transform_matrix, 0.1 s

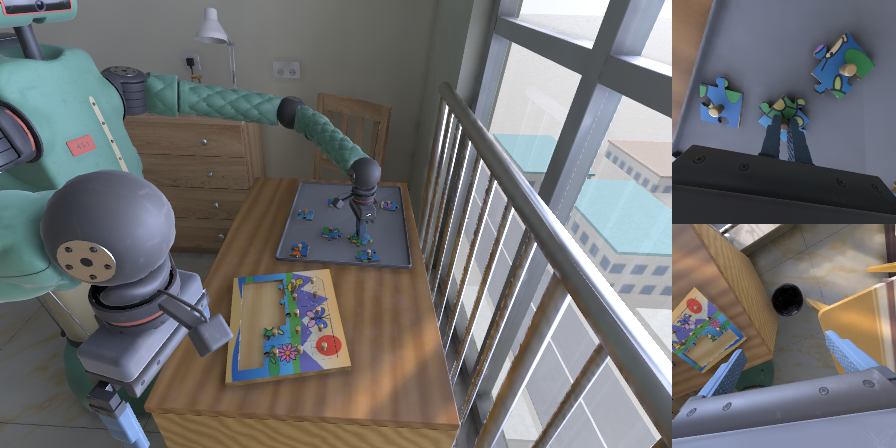R 828 -595 325, 0 0 -100, 0 -100 0, 110. L 892 145 27, 0 0 -100, -50 87 1, 10. Base. Camera 1053 -779 702, -21 80 -56, 96 26 2
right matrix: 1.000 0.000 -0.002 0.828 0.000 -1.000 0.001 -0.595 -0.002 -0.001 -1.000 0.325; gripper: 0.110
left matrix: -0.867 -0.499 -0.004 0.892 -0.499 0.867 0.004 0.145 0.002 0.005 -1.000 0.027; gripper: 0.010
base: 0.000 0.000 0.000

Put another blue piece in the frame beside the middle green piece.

right matrix: 1.000 0.000 -0.001 0.828 0.000 -1.000 0.000 -0.595 -0.001 0.000 -1.000 0.324
left matrix: -0.862 -0.507 0.003 0.891 -0.507 0.862 0.004 0.141 -0.005 0.001 -1.000 0.037; gripper: 0.000
